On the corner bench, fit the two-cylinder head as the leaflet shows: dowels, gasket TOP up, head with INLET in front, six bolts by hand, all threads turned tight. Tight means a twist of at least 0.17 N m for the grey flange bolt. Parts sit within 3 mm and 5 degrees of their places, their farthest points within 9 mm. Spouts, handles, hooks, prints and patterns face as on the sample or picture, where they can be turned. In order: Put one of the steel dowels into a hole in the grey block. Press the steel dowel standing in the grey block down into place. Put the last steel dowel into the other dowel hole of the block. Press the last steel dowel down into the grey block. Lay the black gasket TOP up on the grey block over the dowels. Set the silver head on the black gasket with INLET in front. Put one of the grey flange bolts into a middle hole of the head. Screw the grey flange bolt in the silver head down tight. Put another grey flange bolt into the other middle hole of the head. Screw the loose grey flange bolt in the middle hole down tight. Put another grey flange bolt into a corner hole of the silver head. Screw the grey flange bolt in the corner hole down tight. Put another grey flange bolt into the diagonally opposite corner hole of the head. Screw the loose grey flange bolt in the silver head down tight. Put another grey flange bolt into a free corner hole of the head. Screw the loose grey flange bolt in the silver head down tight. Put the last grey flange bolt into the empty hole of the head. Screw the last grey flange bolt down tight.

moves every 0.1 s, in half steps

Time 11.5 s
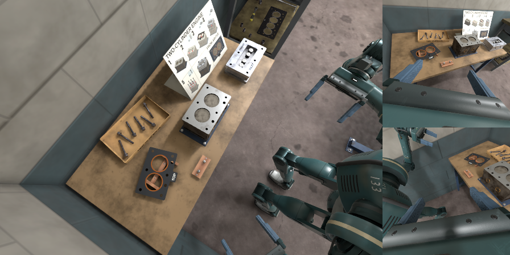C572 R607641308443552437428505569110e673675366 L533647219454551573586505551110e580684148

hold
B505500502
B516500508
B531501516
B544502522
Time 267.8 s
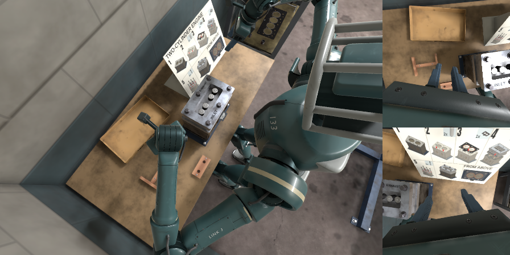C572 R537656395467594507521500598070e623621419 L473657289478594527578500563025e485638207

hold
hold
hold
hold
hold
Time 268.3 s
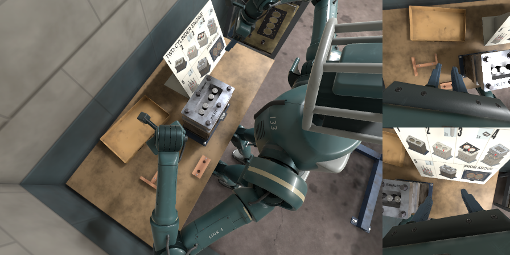C572 R537656395466594507521500598070e624621419 L473657289478594527578500563025e485638207

hold
hold
hold
hold
hold
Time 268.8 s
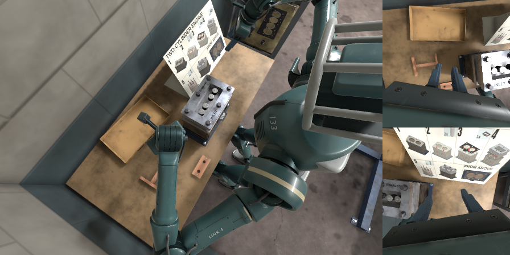C572 R537657395466594507521500598070e624621419 L473657289478594527578500563025e485638207

done
